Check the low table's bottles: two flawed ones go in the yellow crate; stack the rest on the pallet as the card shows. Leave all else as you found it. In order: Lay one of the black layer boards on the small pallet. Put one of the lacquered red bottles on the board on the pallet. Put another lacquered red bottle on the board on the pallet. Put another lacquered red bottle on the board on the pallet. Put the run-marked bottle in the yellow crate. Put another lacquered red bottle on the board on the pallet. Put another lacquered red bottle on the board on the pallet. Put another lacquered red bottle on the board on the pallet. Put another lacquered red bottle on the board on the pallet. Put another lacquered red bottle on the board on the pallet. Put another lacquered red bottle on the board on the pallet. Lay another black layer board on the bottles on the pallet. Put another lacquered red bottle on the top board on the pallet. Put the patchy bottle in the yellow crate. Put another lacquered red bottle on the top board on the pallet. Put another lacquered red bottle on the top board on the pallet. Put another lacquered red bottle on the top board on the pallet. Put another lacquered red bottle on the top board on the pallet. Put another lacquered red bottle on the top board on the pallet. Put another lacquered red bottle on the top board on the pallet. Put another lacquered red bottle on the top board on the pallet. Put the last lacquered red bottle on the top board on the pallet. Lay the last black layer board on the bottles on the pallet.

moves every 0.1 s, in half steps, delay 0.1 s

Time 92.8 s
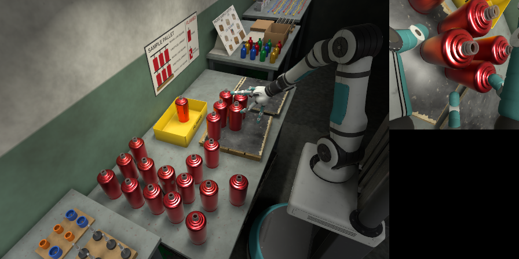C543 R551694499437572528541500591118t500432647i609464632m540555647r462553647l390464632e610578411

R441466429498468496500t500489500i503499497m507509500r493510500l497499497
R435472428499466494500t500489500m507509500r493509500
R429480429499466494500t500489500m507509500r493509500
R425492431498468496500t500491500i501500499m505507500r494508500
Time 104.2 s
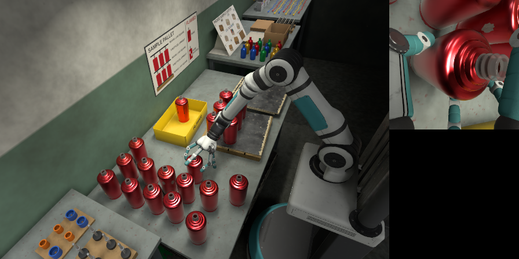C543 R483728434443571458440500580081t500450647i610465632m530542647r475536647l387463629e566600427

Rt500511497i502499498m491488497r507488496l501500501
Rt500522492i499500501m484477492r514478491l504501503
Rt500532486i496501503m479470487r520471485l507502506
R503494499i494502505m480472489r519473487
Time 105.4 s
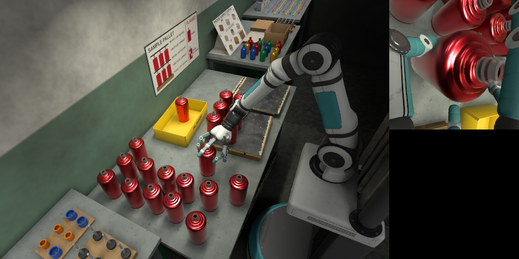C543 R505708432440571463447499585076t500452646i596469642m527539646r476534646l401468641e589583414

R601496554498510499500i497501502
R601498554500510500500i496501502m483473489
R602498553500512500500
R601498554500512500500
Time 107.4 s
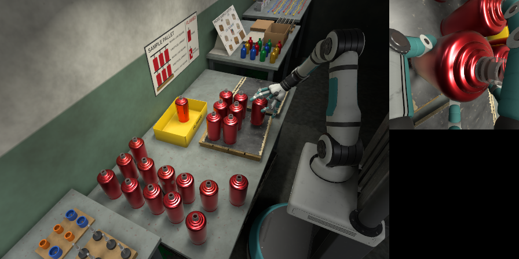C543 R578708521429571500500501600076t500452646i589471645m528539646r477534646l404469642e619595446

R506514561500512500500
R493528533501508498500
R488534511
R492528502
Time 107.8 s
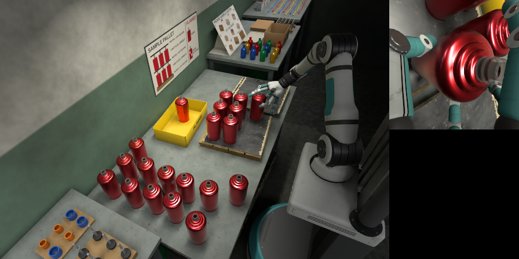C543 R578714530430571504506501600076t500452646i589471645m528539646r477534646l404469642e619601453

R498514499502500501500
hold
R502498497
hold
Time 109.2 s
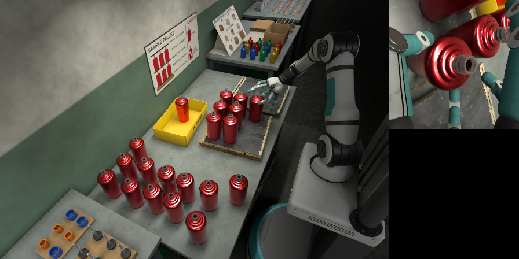C543 R577701531430571503504500600093t500443646i596469641m532544647r471542647l401468640e618596447

R488396497500484500500t500489500i512496491m507509500r491511500l488496490
R478404479501482498500t500489500i510497492m507510500r492509500l488496490
R467422455499478497500t500489500i508497494m507510500r493509500
R457450430498476499500t500489500m507510500r493509500l494498495
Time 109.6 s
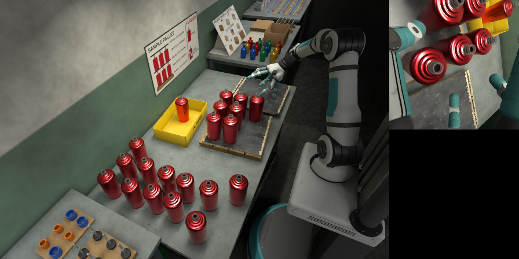C543 R573682526431572494490500600122t500429647i610465632m541556647r460555647l393465634e616590439

R451478410498476499500t500488500i503499498m507509500r493510500l495498495
R449492401501476498500m507509500r493510500l496499496
R449494401501476498500t500493501i501500499m506508500r494509500l496499496
R449496401499476497500t500495500
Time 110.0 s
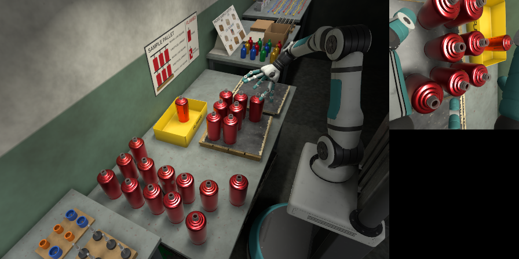C543 R560679503435573481471500596152t500416647i612464630m550568647r451568647l390465632e612584428

R448498403499476497500t500497500
R448500403501476498500r499500500
R448502403501476498500i502499498
R448504403498478499500
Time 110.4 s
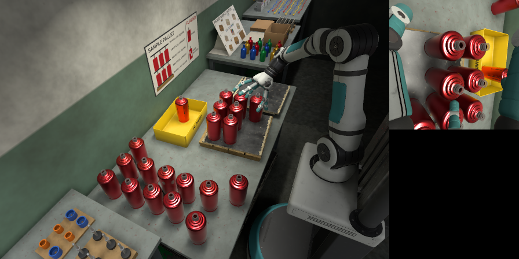C543 R550679484440575472457499590156t500414647i611464631m551570647r450569647l390464632e609580417

R447504405498478499500
R447506405501476498500i501500499
R447508405501476498500
R446510406501476498500
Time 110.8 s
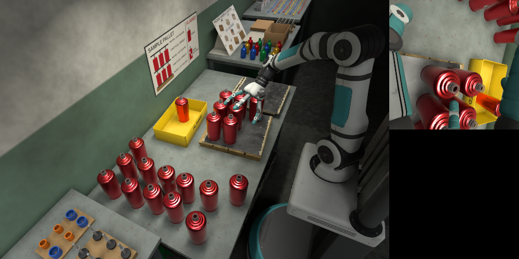C543 R539681463447576462442500581156t500414647i613463629m551570647r450569647l390464632e607578409

R445512408500476500500
R445514408500478500500
R445516408500478500500
R446516406501478498500
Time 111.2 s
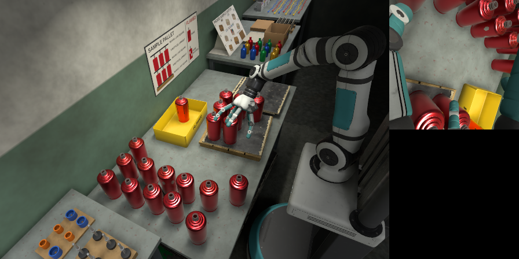C543 R525685440456577453427500569156t500414647i613463629m551570647r449569647l390464632e605577405

R445514408501478498500
R445514408500478500500
R445516408500476500500
R444516410502476501500
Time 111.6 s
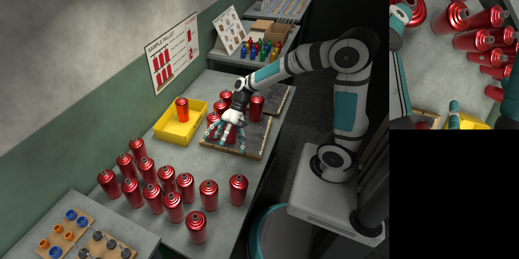C543 R515688422465578448418500557156t500414647i613463629m551570647r449569647l390464632e600578403

R444516410502478501500
R444516410500478500500
R447514412500478500500
R455510429500484500500
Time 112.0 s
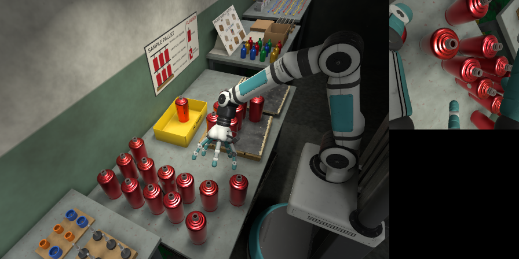C543 R503692402475579444409500541156t500414647i613463629m551570647r449569647l390464632e591580402

R468508449500488500500
R484504473
hold
hold
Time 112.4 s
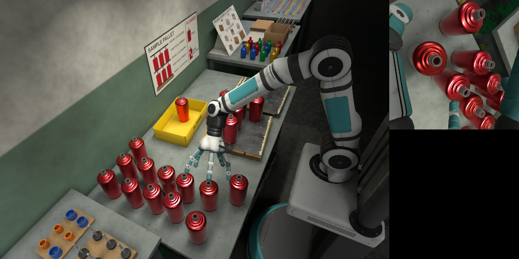C543 R498693395478579443407501536156t500414647i613463629m551570647r449569647l390464632e587581402

hold
hold
hold
R503526502501500503500t500504500m498498500r502498500l498499498
R503560502t500507500m496495500r504495500
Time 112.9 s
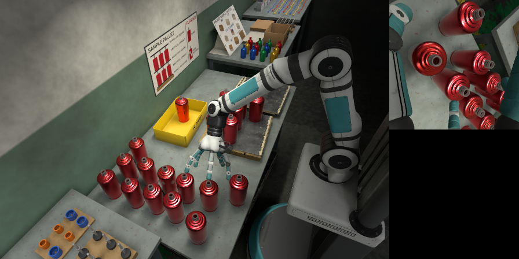C543 R498695395477579443407500536155t500415647i613463629m551569647r450569647l390464632e586581402

R502586504t500510500m495493500r506493500
R501598506t500510500m494492500r506492500
R502596504t500507500m494492500r506491500
R503584502t500505500m494492500r506491500
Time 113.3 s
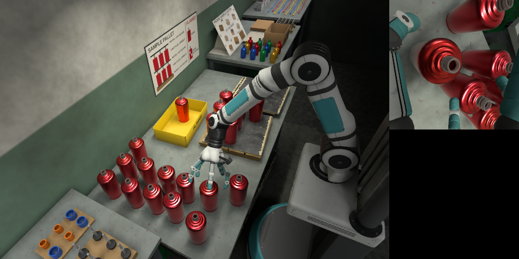C543 R498718395477579442407500536129t500427647i613463629m543559647r458558647l389464631e573588407

R504564500t500505500m494492500r506491500
R503548499t500506500m494492500r506491500
R502526501t500507500m494492500r507491500l498499498
R502508501t500507500m494492500r507491500
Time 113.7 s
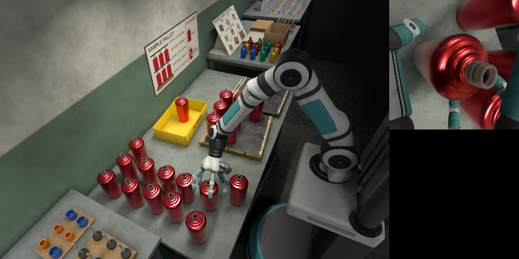C543 R498727395477579443407500536110t500434647i613463629m537551647r464549647l389464631e566593410

Rt500508500m494491500r507491500
Rt500508500m493491500r507491500
R502500501t500508500m493491500r507491500
Rt500508500m493491500r507490500
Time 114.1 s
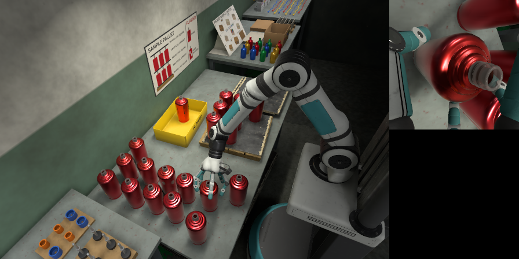C543 R498727395477579443407499537087t500443647i613463629m529541647r472538647l388463630e566593410

Rt500509500r503495500
R504500500t500510499m500500499r500500499
Rt500506499i499500501m496494498r504494498
Rt500518495i496501504m489482493r512483493l501501501
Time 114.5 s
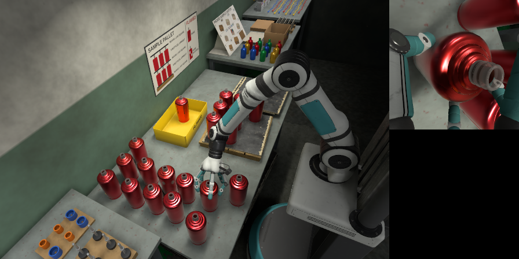C543 R498728395477579443407499537079t500450647i613463629m528540647r474536647l388463630e565594410

Rt500528490i494502505m481472488r518473488l504502504
Rt500534487i493502506m480471487r519473486l507503506
R503494499i494502505m481473488r518474487l507502506
R502472501i494502505l507502505
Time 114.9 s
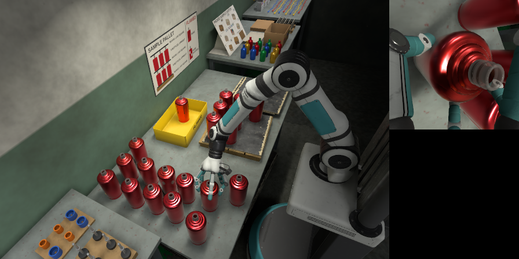C543 R498728395477579443407499537074t500450646i606466635m525537646r476533646l395466636e566594410

R501444506500502500500i494502505m483473488l506502504
R506416513499506502500i494502504
R512400519499510502500l505502503
R513392525498512499500l506502503
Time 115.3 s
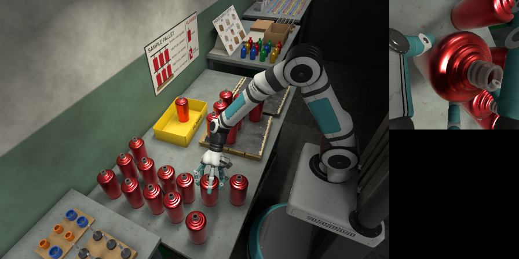C543 R499712398474579444409499541074t500450646i599468640m525537646r476533646l401468640e577586407

R515392529498514499500i496501502m484473488l506502503
R520396536500518500500i495502503l506501503
R527402543500520500500i494502503l506502503
R541418559500526500500
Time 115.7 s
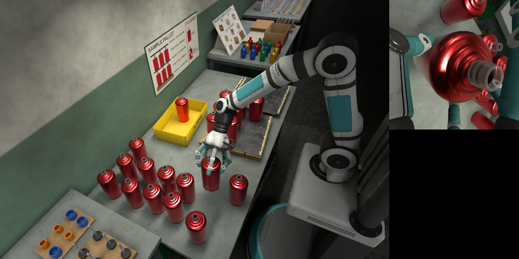C543 R504688407466579449416499554074t500450646i594470643m525537646r476533646l409470644e595578401

R553440574500530500500i496501502
R562466582497532501500i496501502
R567490585498532499500
R571504586500532500500
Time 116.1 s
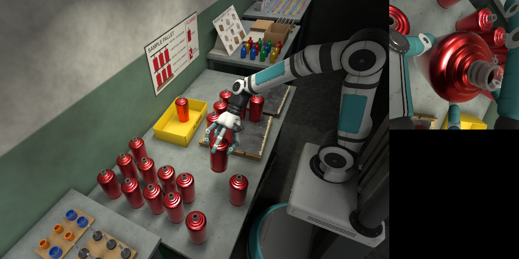C543 R515682422456578456430500571074t500450646i590471645m525537646r476533646l411471645e608576397

R571510586500532500500
R572512584500534500500
R574510585501534498500
R575508583501532498500m485472489r518475488
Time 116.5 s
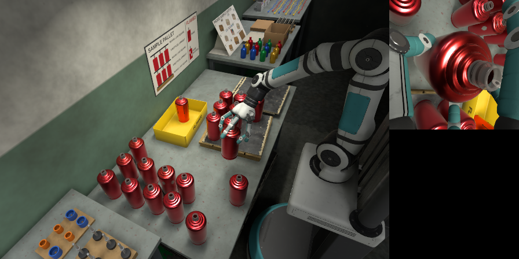C543 R530685441446578468449500586074t500450646i589471645m525537646r476533646l411471645e612576394

R576506582500532500500
R577504580500532500500
R580502579501534498500
R580502579501534498500
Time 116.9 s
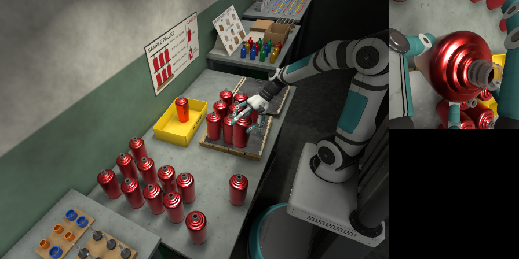C543 R548686461440578484475500597074t500450646i589471645m526536646r477533646l411471645e614576394

R578502578501532498500
R578502578501532498500
R578502578500534500500
R578504578500534500500
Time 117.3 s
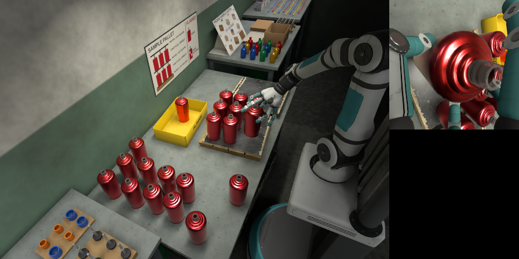C543 R563686475438578497496500600074t500450646i589471645m526536646r477533646l411471645e614576397

R576506579501534498500
R560518576501532498500
R539534570500530500500
R508554555500526500500
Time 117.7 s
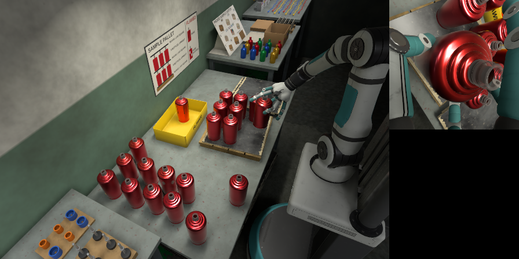C543 R576691492439578512520501598074t500450646i589471645m526536647r477533646l411471645e615577406

R480566539501520498500
R464570527501516498500m484472488r516474488
R462568523500512500500
R471560524500508500500
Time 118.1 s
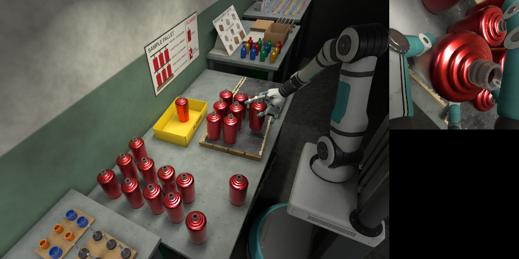C543 R569707500441579519532501595074t500450646i589471645m526536646r477533646l411471645e613580420

R481550526
R490540520
R495532511
R499516502
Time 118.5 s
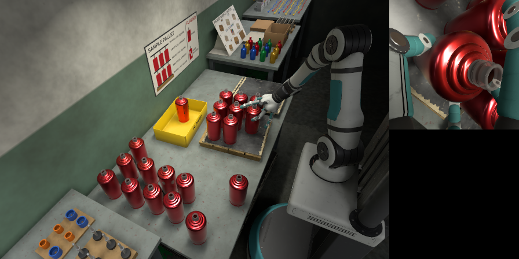C543 R567715504442579520533501594074t500450646i589471645m526536646r477533646l411471645e611585430

hold
hold
R501500498
R500502500t500526491m487479492r512480492
R501500498t500509498m495493498r504493498
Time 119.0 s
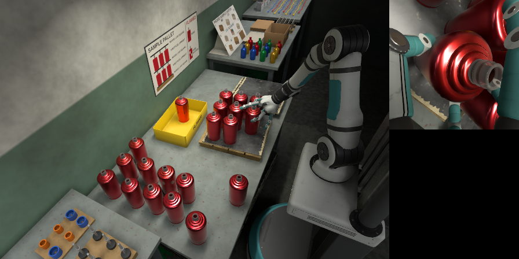C543 R567716504441579520533501594075t500449646i589471645m526536647r477533646l411471645e611585431

R501496498t500499500m500501500r499500500
R501494498r499501500
R501490498
R502472497t500501500m501500500
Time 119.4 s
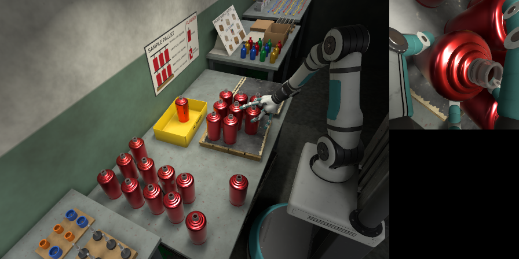C543 R567714504442579520533501594079t500447646i589471645m527539647r475535646l411471645e611585430

R505450496500502500500t500498500m502501500r499502500
R516434489500510500500t500494500i508497496m506506500r495507500l492497496
R533428478500518500500t500489500i513496492m508509500r489514500l487496492
R543430466500524500500t500489500i515495491m508510500r489514500l484495490
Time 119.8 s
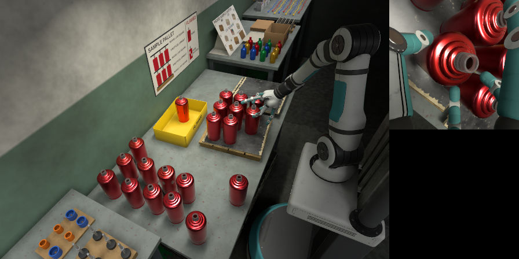C543 R570702502443579524540501592092t500442647i595469642m531543647r471541647l405469642e613579416

R539440454499522497500t500489500i513496491m507510500r490512500l487496491
R504456441498504496500t500490500i511496491m506509500r493509500l490497493
R466472434498486496500t500489500i508497493m507509500r493509500l492497494
R439486428497472493500t500489500m507510500r493509500l494498495
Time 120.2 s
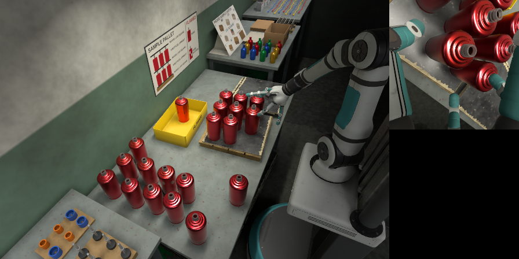C543 R572692490446580526544500590122t500428647i609464632m539554647r460554647l391465632e615576397

R427490425497464493500t500488500i503499497m507510500r493510500
R422490425497462493500t500489500m507510500r493510500
R422490425497462493500t500492500i501500499m505507499
R423492423497460493500t500497500
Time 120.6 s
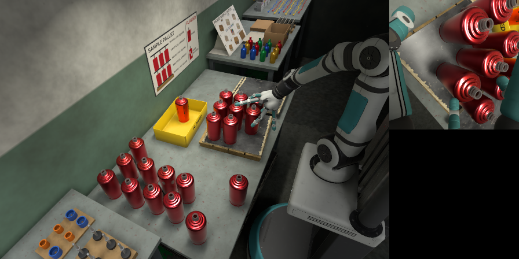C543 R556690473446583511519499598150t500414647i612463629m548566647r452566647l387464629e615575390

R423492420499460494500t500501500
R426492420499462497500t500503500m501501500r499501500
R429494417499464497500
R432496414499464497500
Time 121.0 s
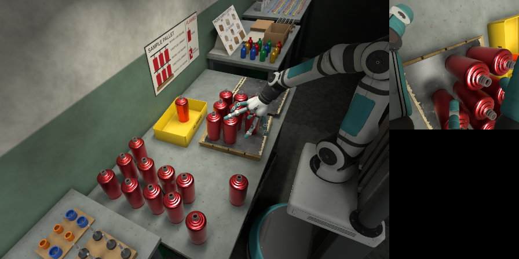C543 R538689452449586495488499599152t500416647i613463629m549568647r450568647l387464629e617575388

R433496412499464497500
R435498412498464499500
R439500409497466501500
R441500406499466502500
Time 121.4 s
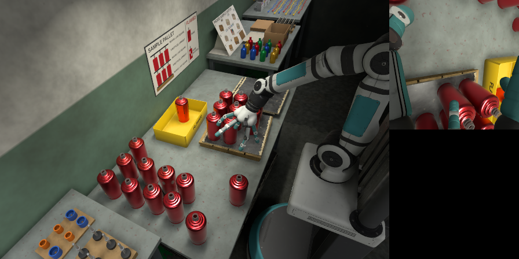C543 R526689435453587483466500594152t500416647i613463629m549568647r450568647l387464629e616575390

R444500405499466502500
R447502405499466502500
R448504403496468502500
R446504402496468502500
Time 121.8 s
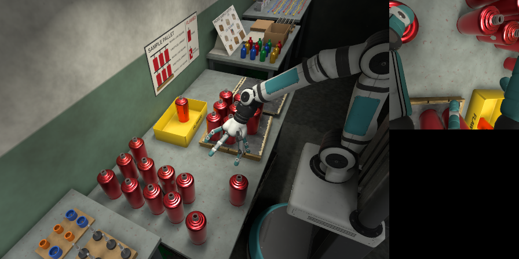C543 R513690411459587471442500581152t500416647i613463629m549568647r450568647l387464629e613575392

R445502404496468502500
R447502405499468502500
R448502403499468502500
R448504403496468502500
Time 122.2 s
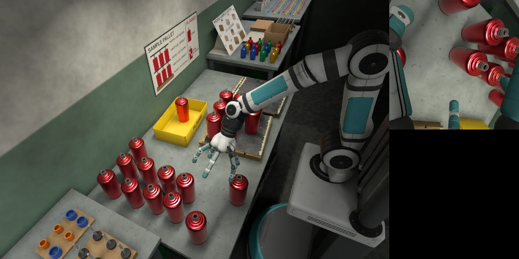C543 R503691392466587464426499568152t500416647i613463629m549568647r450568647l387464629e604576394

R447504405496468502500
R447502405496468502500
R448502403499468502500
R449502408499470502500
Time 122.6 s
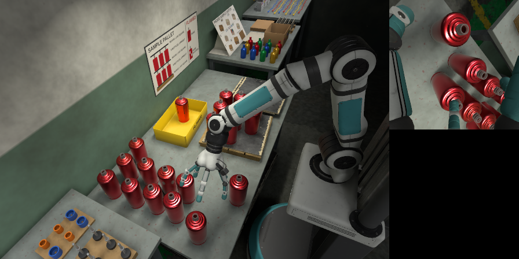C543 R490692368477586455411499546152t500416647i613463629m549568647r450568647l387464629e590579392

R454506416497474501500
R467516444497484501500
R482524472
R494516491
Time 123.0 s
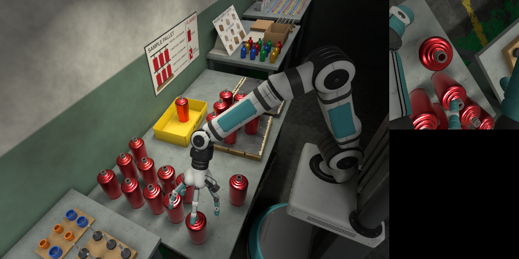C543 R484695358481586453407500537152t500416647i613463629m550568647r450568647l387464629e580583390

R498504499
R502498501499500502500
R502498501
hold
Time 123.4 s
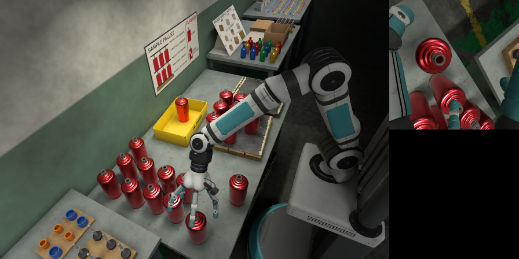C543 R483696357481586452407500537152t500416647i613463629m550568647r450568647l387464629e579583390

hold
hold
R504524505t500503500m498497500r502498500
R506554506t500507500m496495500r504495500
R506578506t500510500m494492500r506493500
